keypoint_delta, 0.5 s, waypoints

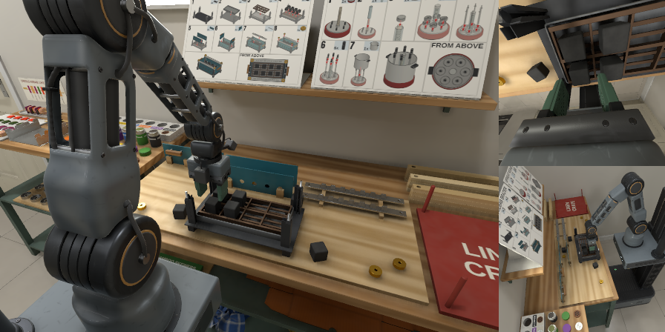R -111 434 589, 0 100 0, 94 0 -35, 50. Base. Camera 560, -1 52 85, 100 3 0

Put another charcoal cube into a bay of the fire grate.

R583460460497499491502499509 B500500500
